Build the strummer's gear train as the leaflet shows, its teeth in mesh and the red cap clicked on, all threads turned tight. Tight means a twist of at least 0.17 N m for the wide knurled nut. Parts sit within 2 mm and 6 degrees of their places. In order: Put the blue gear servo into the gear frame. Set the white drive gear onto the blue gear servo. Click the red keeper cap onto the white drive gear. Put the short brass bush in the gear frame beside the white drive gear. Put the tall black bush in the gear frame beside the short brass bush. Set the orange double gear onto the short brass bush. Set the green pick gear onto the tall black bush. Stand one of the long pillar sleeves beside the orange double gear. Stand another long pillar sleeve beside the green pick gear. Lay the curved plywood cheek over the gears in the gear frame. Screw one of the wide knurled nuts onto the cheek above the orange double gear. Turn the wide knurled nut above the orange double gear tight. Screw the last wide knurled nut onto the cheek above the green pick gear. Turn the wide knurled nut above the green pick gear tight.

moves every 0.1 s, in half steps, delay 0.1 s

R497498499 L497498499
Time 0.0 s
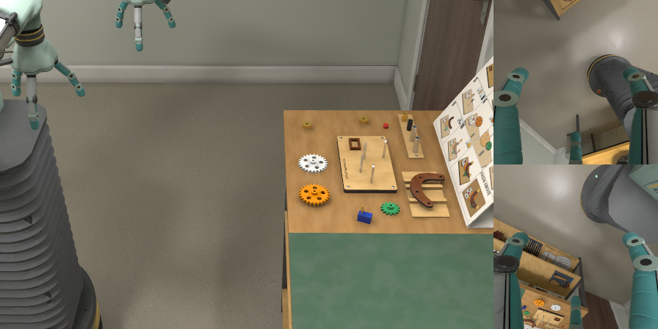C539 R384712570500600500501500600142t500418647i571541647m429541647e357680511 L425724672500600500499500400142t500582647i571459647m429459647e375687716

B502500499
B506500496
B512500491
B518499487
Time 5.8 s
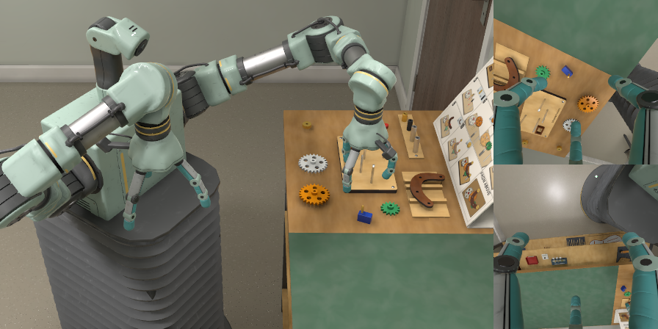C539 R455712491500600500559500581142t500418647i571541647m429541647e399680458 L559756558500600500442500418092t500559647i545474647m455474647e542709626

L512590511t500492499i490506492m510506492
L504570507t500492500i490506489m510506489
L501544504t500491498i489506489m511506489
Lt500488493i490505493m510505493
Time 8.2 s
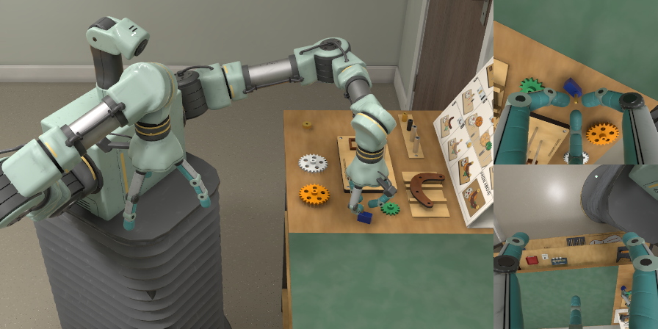C539 R455712491500600500559500581142t500418647i571541647m429541647e399680458 L562781559500600500443500418017t500516633i514492633m486492633e545722628

Lt500496500i496502500m504502500
Lt500496500i496502500m504502500
L498498501t500496500i496503500m504503500
Lt500495500i496503500m504503500
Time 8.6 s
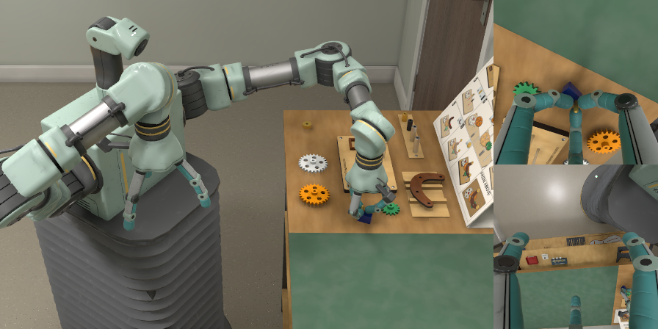C539 R455712491500600500559500581142t500418647i571541647m429541647e399680458 L562784559500600500443500418007t500511633i510494633m490494633e545723628

Lt500495500i496503500m504503500
Lt500499499i498501499m502501499
Lt500498497i496502496m504502496
Lt500496496i493503494m507504494
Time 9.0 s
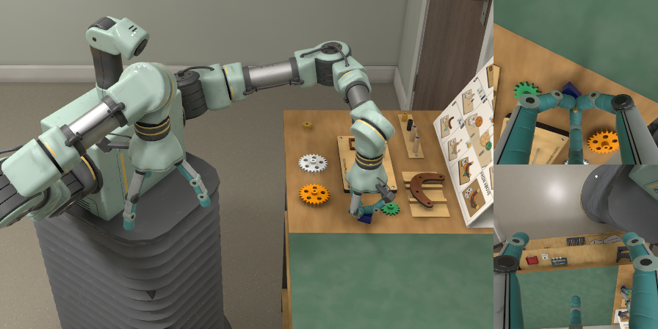C539 R455712491500600500559500581142t500418647i571541647m429541647e399680458 L562784559500600500443500418002t500509633i508496633m492495633e545723628

Li494503495m506503495
hold
hold
L496474501
L497448502
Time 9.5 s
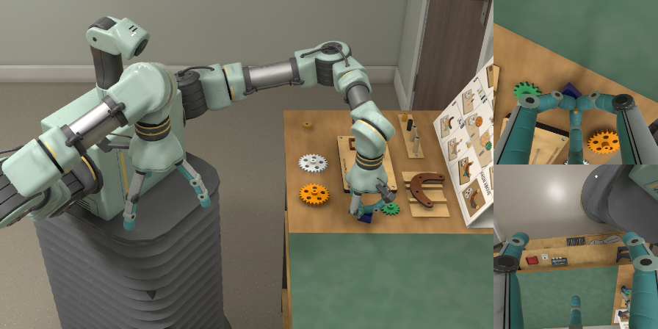C539 R455712491500600500559500581142t500418647i571541647m429541647e399680458 L562784559500600500443500418001t500509632i508496632m492496632e545723628

L497416502
L497400507500496500500
L501404526500478500500
L501420552500456500500
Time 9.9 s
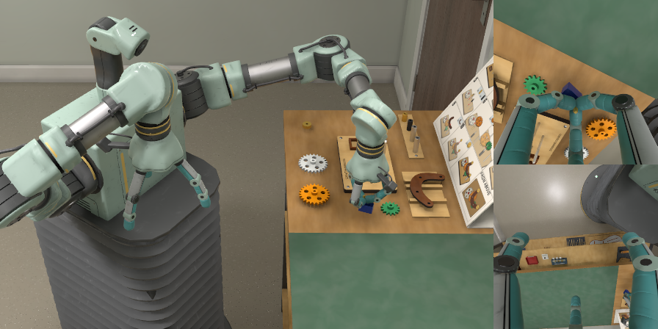C539 R455712491500600500559500581142t500418647i571541647m429541647e399680458 L562772560500600500444500417001t500509632i508496632m492496632e544716629

L503446583500430500500
L506468605500412500500
L507482618500402500500
L506488624501396502500
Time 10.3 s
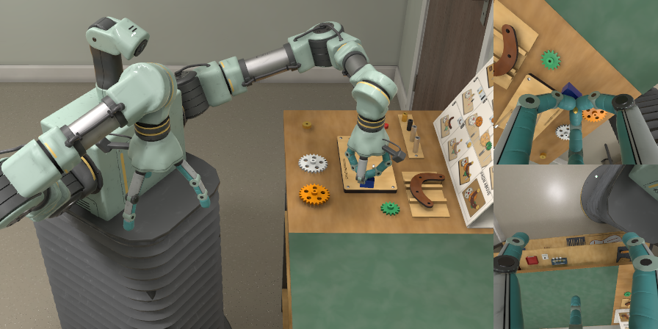C539 R455712491500600500559500581142t500418647i571541647m429541647e399680458 L563764572501600500477500403001t500509632i508496632m492496632e541715641

L506488624501396502500
L506490624501394502500
L506490624500396500500
L505490625502396499500
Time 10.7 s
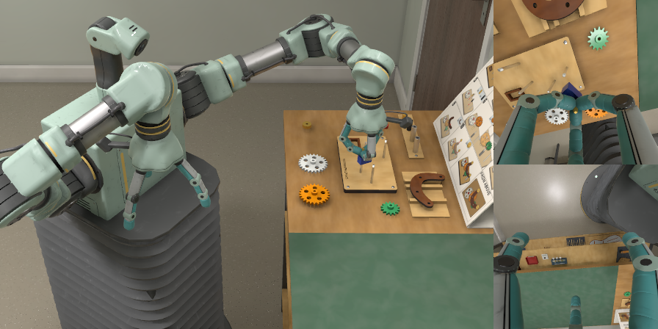C539 R455712491500600500559500581142t500418647i571541647m429541647e399680458 L564762592500600500533500406001t500509632i508496632m492496632e535718657

L505490625502396499500
L506490624503396501500
L505490622500396500500
L505494615500402500500
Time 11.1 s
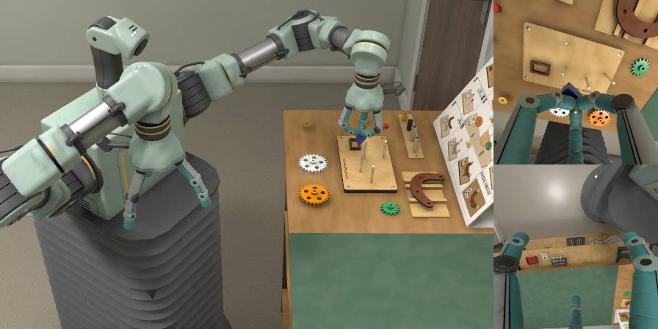C539 R455712491500600500559500581142t500418647i571541647m429541647e399680458 L565761612500600500579500439001t500509632i508496632m492496632e528723670

L501512591500422500500
L501536562501446502500
L499560534503470501500
L500574514
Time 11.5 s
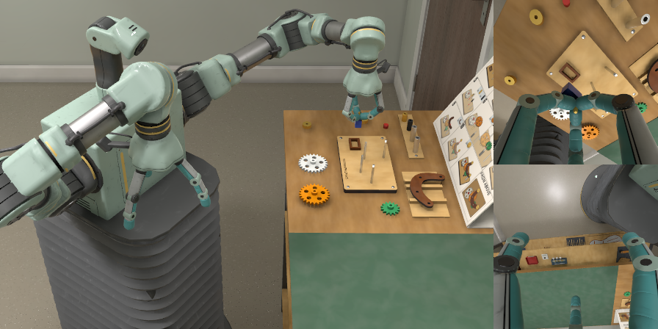C539 R455712491500600500559500581142t500418647i571541647m429541647e399680458 L565764626500600499597500476001t500509632i508496632m492496632e523729678

L498574504
L497564499
L497542499
hold
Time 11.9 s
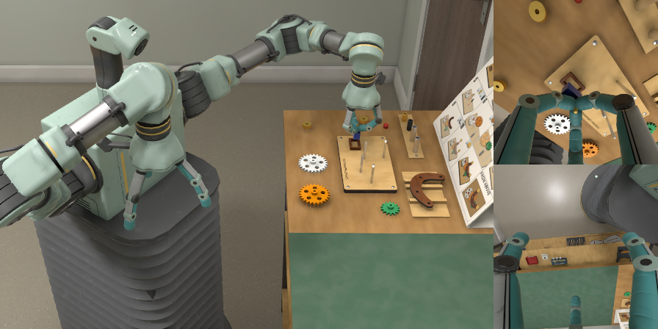C539 R455712491500600500559500581142t500418647i571541647m429541647e399680458 L566776627500600501598500480001t500508632i508496632m492496632e522732680

L496506501
hold
hold
L497496499
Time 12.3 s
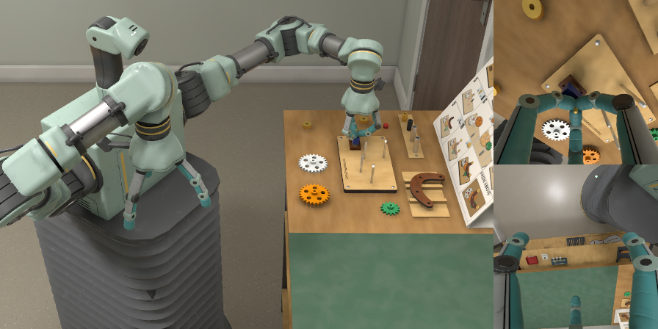C539 R455712491500600500559500581142t500418647i571541647m429541647e399680458 L566778627500600500598500480001t500508632i508496632m492496632e521733680

L497496499500504500500
L496498498500508500500
L496500498500510500500
L496504498
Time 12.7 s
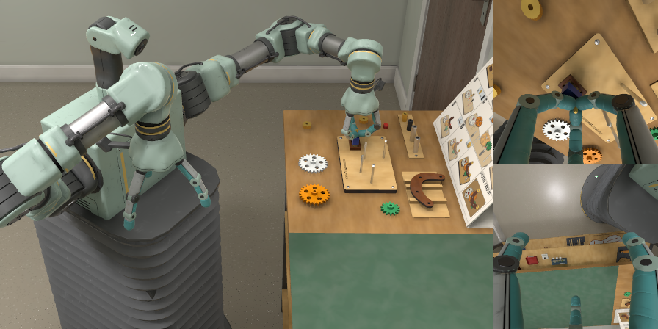C539 R455712491500600500559500581142t500418647i571541647m429541647e399680458 L565778627500600500597500477001t500508632i508496632m492496632e521733680

L497508499
L497510499
L497512499
L497512499
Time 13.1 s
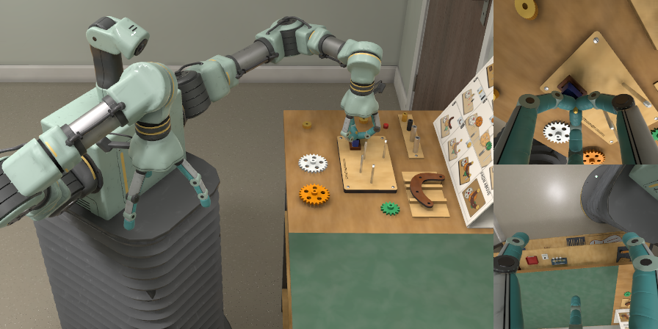C539 R455712491500600500559500581142t500418647i571541647m429541647e399680458 L565780627500600500597500475001t500508632i508496632m492496632e521733680

L497510499
hold
hold
hold
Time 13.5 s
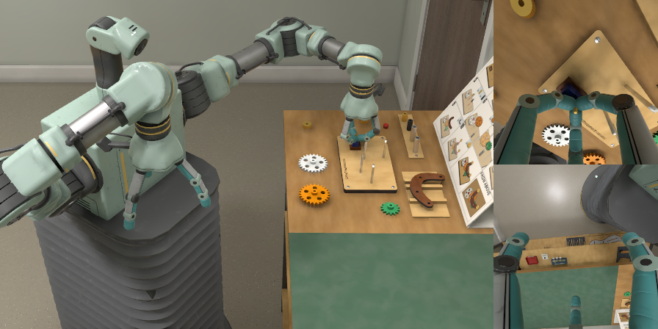C539 R455712491500600500559500581142t500418647i571541647m429541647e399680458 L565781627500600500597500475001t500508632i508496632m492496632e521734680

Lt500497498i496503498m504503498
Lt500499499i499501499m501501499
Lt500501500i501500500m499500500
Lt500502500i502499500m498499500
Lt500503500i503498500m497498500
Lt500504500i503498500m496498500
Lt500507500i505496500m494496500
hold
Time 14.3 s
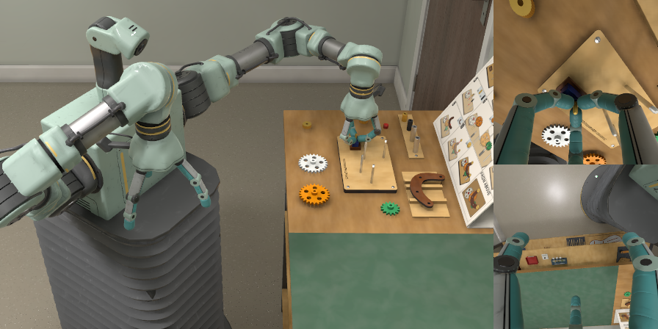C539 R455712491500600500559500581142t500418647i571541647m429541647e399680458 L565782627500600500597500475010t500513632i511494632m488494632e521734680

Li503498500
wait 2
Lt500500501
L497492499
L497476499
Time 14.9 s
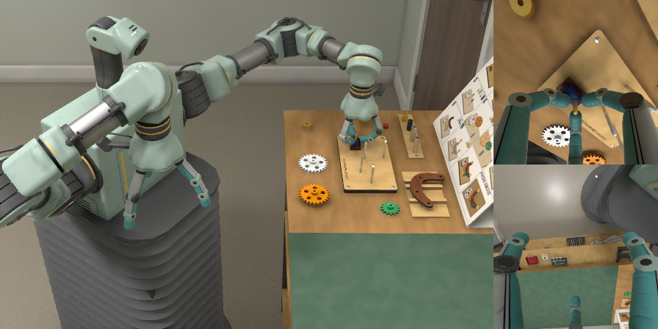C539 R455712491500600500559500581142t500418647i571541647m429541647e399680458 L565782627500600500597500475019t500518633i515491632m484491632e521734680

L494456499t500504500i504498501m497498501
L483438492
L464434483i503498500
L434458467
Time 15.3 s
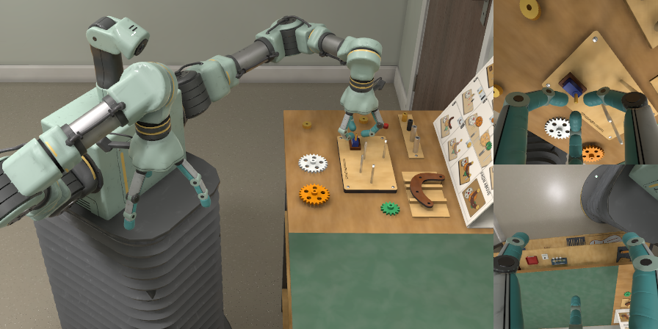C539 R455712491500600500559500581142t500418647i571541647m429541647e399680458 L564774626500600500597500475026t500521633i518489633m482489633e522732680

L409490455t500498500i499500500m500501500
L390518448t500496499i496502499m504502498
L385532447t500496498i495503497m505503497
L393538452t500498499i498502498m503502498
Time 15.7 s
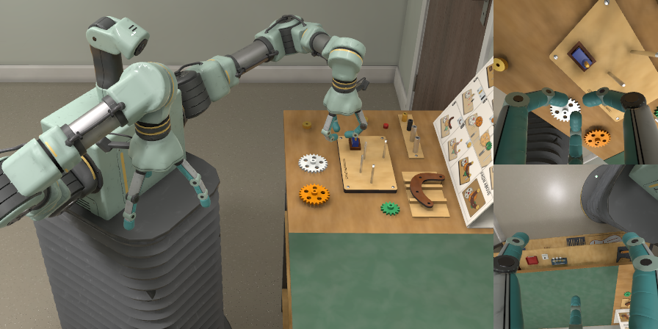C539 R455712491500600500559500581142t500418647i571541647m429541647e399680458 L549775618501600501597500475020t500518632i515491632m485491631e521732680

L408540456498502501500t500502500i502499500m498499500
L435542469t500504501i504498502m496497502
L461540481t500504501i504498502m496498502
L480530492
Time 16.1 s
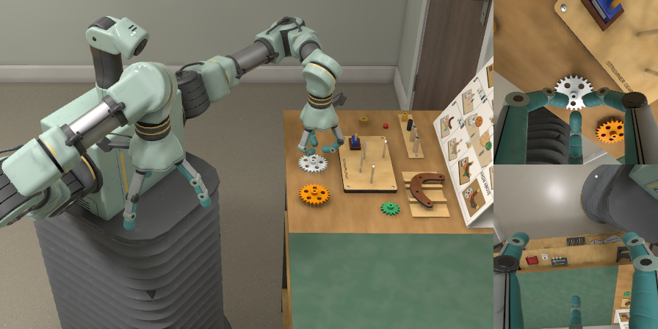C539 R455712491500600500559500581142t500418647i571541647m429541647e399680458 L537782612501600500597500475026t500521632i518490632m482490632e522734680

hold
hold
hold
hold
L497508499
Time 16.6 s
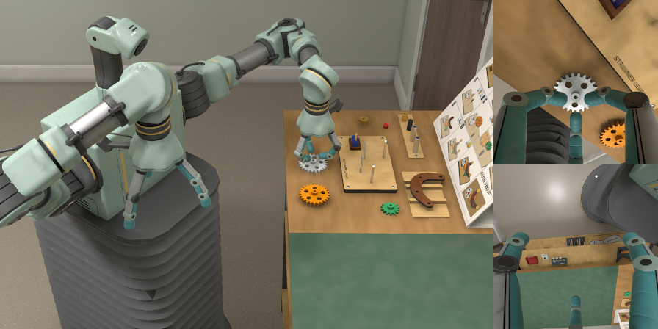C539 R455712491500600500559500581142t500418647i571541647m429541647e399680458 L536784612500600500597500475027t500522632i519489632m481490633e522734680

L497520499t500495500i496502500m504502500
L497528499t500494500
L497528499i496502500m505502500
L498520501t500496500i496503500m505503500
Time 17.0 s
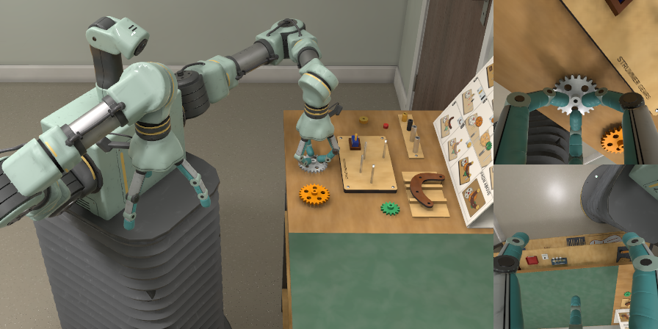C539 R455712491500600500559500581142t500418647i571541647m429541647e399680458 L536788612500600500597500475019t500517632i515491633m485491633e521735680

L498510501t500497500i496503500m504503500
Lt500496500i496503500m505503500
Lt500501500i499500500m501500500
Lt500499498i497501497m503502497
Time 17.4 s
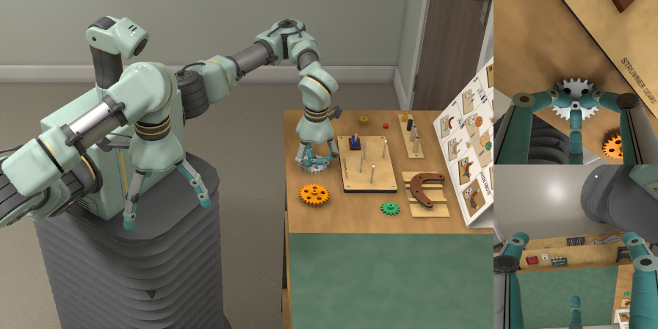C539 R455712491500600500559500581142t500418647i571541647m429541647e399680458 L536789612500600500597500475012t500514633i513493633m488493633e521735680

Lt500497497i494503496m505503496
hold
Li495502497
hold
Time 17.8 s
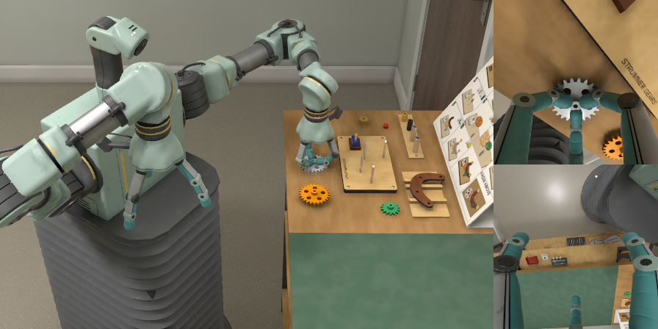C539 R455712491500600500559500581142t500418647i571541647m429541647e399680458 L537789612500600500597500475011t500514632i512493632m489494632e521735680

hold
L497478499
L501458502
L518436509
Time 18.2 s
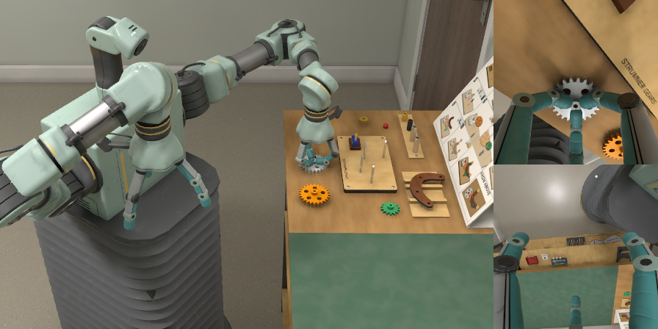C539 R455712491500600500559500581142t500418647i571541647m429541647e399680458 L537787612500600500597500475011t500514632i512493632m489494632e521735680

L538426520500502500500
L566428533500504500500
L587436543
L601446550500506500500
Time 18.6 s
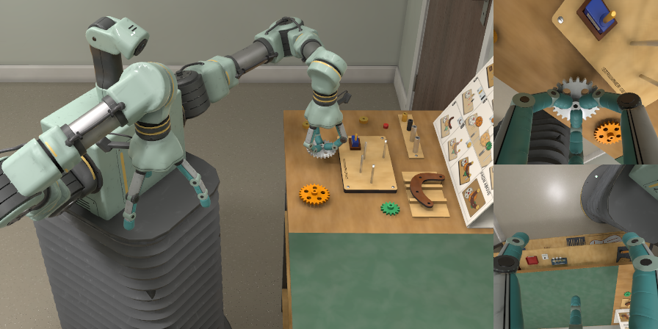C539 R455712491500600500559500581142t500418647i571541647m429541647e399680458 L545777616500600500596500473011t500514632i512493632m489494632e521733681

L605452552502506499500i496503498m505501498
L598464549502506499500e508482487
L585476544502506499500
L557500531
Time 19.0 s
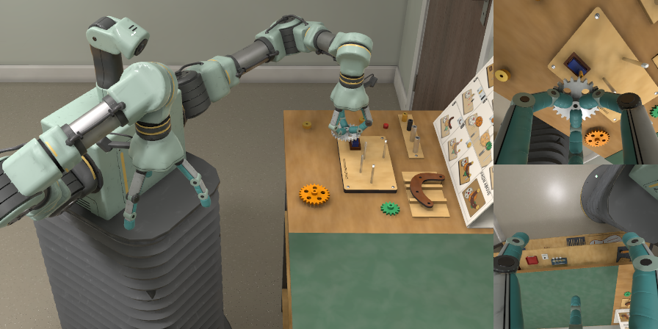C539 R455712491500600500559500581142t500418647i571541647m429541647e399680458 L561771624499600500595500470011t500514632i513494632m489494632e522731679

L531520518
L510522508
hold
L497504499
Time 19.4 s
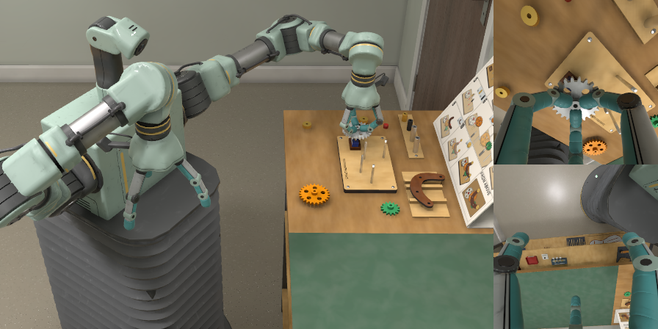C539 R455712491500600500559500581142t500418647i571541647m429541647e399680458 L566774627500600500595500469011t500514632i513494632m489494632e522732679

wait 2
L497496499
hold
L494496499
L494500499
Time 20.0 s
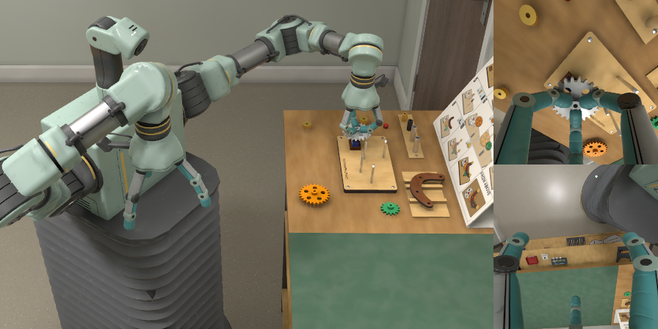C539 R455712491500600500559500581142t500418647i571541647m429541647e399680458 L565774627500600500595500469011t500514632i513494632m489494632e522732679

L494504499
L497508499
L497510499
L497510499
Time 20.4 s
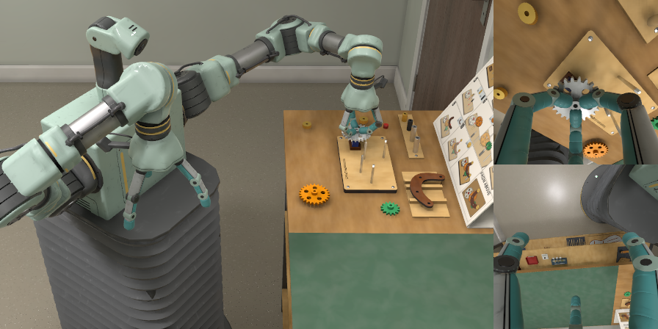C539 R455712491500600500559500581142t500418647i571541647m429541647e399680458 L565776626500600500595500469011t500514632i513494632m489494632e522732680

hold
hold
Lt500498499i495503496m504502497
hold
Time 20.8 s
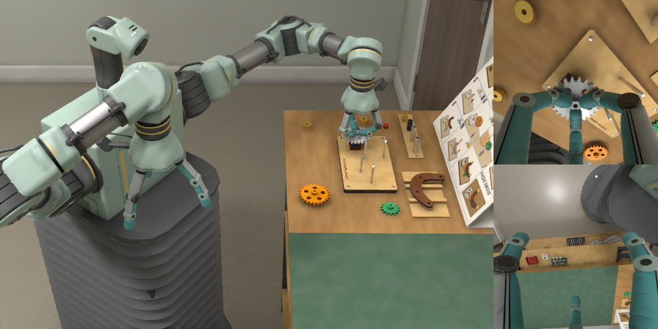C539 R455712491500600500559500581142t500418647i571541647m429541647e399680458 L565777626500600500595500469011t500514632i513494632m489494632e522732680

hold
L497506499
L497516499
L497520499
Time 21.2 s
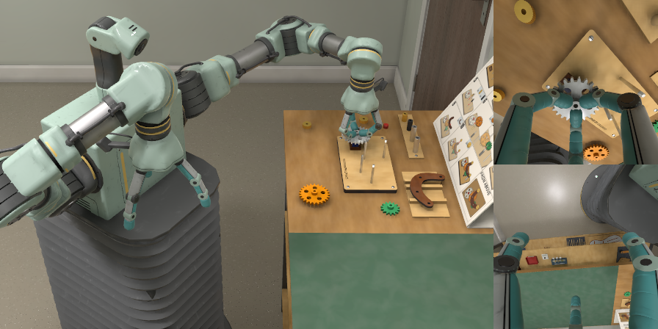C539 R455712491500600500559500581142t500418647i571541647m429541647e399680458 L565778626500600500595500469011t500514632i512494632m489494632e522733680

L497518499t500498499i497502498m503502498
L497510499t500499499i499501499m501501499
Lt500501500i501500500m499499500
Lt500502500i502499500m498499500
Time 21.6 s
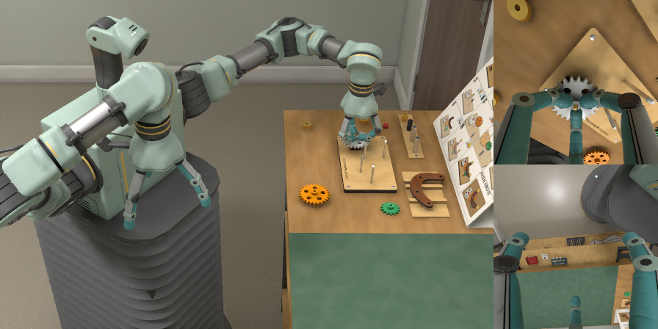C539 R455712491500600500559500581142t500418647i571541647m429541647e399680458 L565780626500600500595500469012t500515632i513494632m488494632e521733680

Lt500504500i503498500m497498500
Lt500505500i503498500m496497500
Li503498500
Lt500503500i503498500m497498500
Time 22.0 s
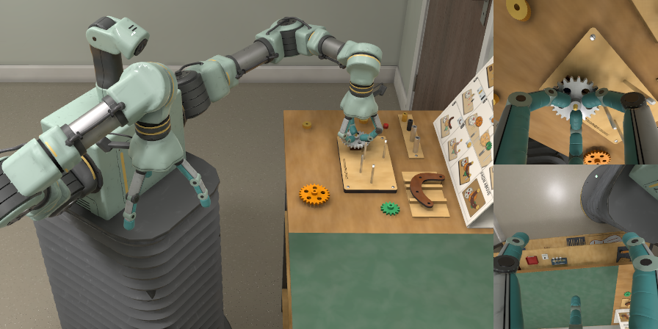C539 R455712491500600500559500581142t500418647i571541647m429541647e399680458 L565780626500600500595500469020t500520632i516492631m485492632e521733680

Lm498499501
Lm498499501
Lt500501501
Li500500501
